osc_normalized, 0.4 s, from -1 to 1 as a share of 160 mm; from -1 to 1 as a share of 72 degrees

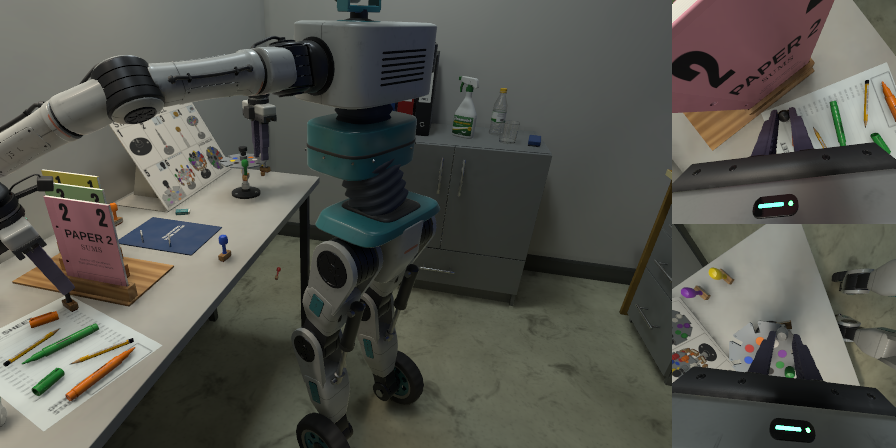R 452 8 895, 0 1 -100, -99 13 0, 32. L 239 678 821, 0 -31 -95, -100 3 -1, 21. Base. Camera -627 837 1313, 60 -67 -44, -74 -68 2

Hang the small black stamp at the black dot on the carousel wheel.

[-0.019, -0.040, 0.217, -0.007, 0.001, 0.000, 0.51, 0.000, -0.005, 0.343, 0.002, 0.007, 0.070, 0.80, 0.000, 0.000, 0.000]
